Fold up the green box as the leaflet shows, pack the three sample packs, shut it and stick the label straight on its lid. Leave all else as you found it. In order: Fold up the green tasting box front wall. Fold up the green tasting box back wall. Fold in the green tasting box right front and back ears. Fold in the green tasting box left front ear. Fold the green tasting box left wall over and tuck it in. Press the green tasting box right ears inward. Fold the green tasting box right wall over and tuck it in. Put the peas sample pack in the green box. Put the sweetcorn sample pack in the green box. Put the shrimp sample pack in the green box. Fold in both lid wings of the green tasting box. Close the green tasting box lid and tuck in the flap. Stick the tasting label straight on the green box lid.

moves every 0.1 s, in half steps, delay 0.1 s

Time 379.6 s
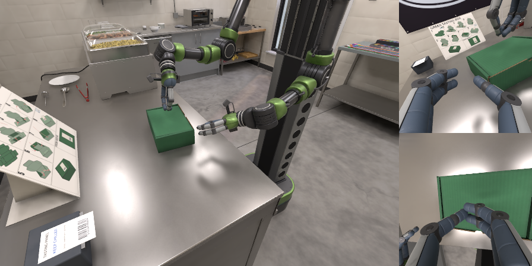C537 R464599426493595468458526587000t500495642i512506644m488507644e529562512 L499607395404523486497543590028t500523646i512478647m488478647e617573446

R504488505498486488500t500494503i500504502m500503502 L518506338453480472500
R504486505498486488500t500494503 L518506338452480470500
R502486506497486486500 L518506338452480470500
R502486506498486488500 L520506337452480470500
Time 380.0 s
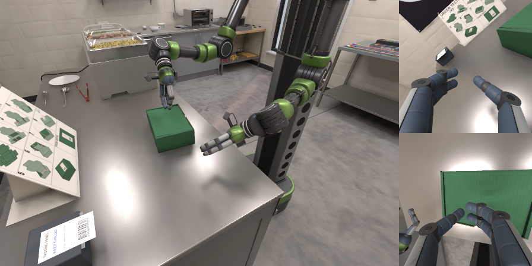C537 R464596426503594467453530583002t500489645i512509646m488509646e524559511 L503609367411532468497566575028t500523646i512478647m488478647e610573439

R502486506498486488500 L520506339452480470500
R504488505498486488500 L520506339452482470500
R502486506500486487500 L520504339451482468500
R502488506500486487500 L518504340453482467500
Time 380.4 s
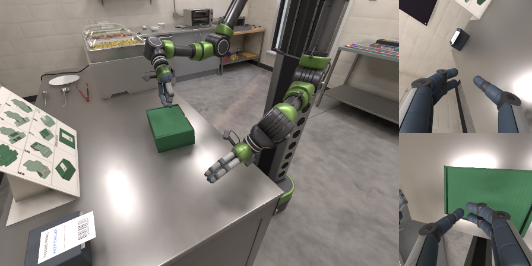C537 R465594427512593467449535579003t500489646i512510646m488510646e520557509 L506611339421535450503584554028t500523646i512478647m488478647e603572429

R502486506498486488500 L519504342454482469500
R502488506498486488500 L520502350456484470500
R502488506499488490500 L518500365460486473500
R504490505499492492500 L513498407470490480500
